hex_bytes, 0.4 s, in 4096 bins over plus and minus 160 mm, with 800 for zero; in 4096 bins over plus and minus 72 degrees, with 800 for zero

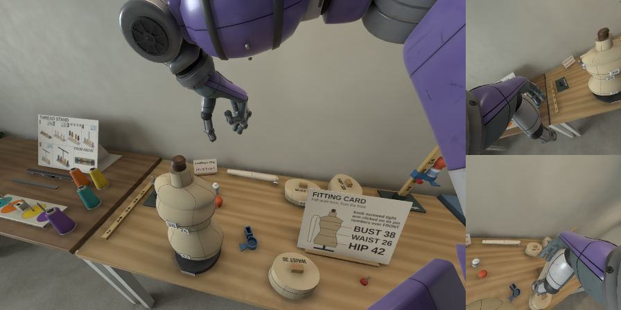R -16 175 347, 2 100 3, 81 -3 58, 52, tips 15 13 124, 23 80 126, 6 80 125, -10 40 66. L -421 205 138, 0 100 0, 4 0 -100, 66, tips 15 -6 125, 24 -87 125, 6 -88 125, -10 -40 66. Base. Camera 647, 0 57 82, 100 0 0

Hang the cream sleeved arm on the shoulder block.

8028037F78008008007498008008008008008008008008008008008008008008008008008004E0800800800800800800800800800800800800A5A980800
